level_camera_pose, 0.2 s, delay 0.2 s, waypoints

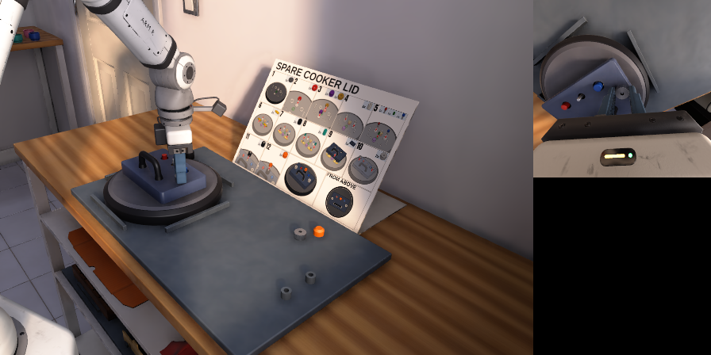R -170 459 837, 0 100 0, 27 0 -96, 24. Base. Camera 557, 1 48 87, 100 -3 0
R457615459500600500527500404024 B500500500

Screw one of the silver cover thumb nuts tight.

R457615459500600501437500422000
